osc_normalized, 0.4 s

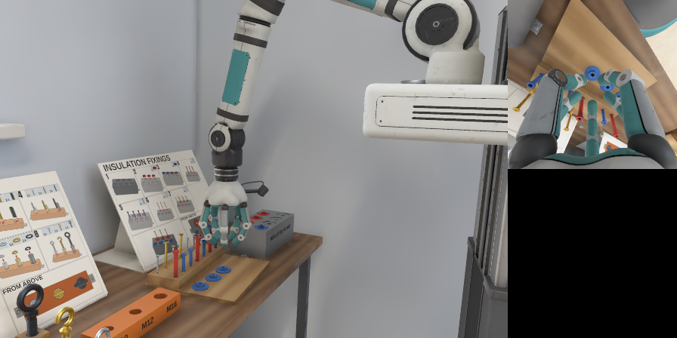R 511 -82 95, 0 0 -100, 25 97 0, 38, tips 0 -27 146, 26 -9 146, 16 22 146, -16 22 146, -26 -9 147. Base. Camera 99 858 432, 34 -93 -15, -94 -35 3

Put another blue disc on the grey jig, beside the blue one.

[0.001, 0.000, -0.363, 0.000, 0.000, 0.000, 0.52, 0.000, 0.000, 0.000, 0.000, 0.000, 0.000, 0.000, 0.000, 0.000, 0.000, 0.000, 0.000, 0.000, 0.000, 0.000, 0.000, 0.000, 0.000]
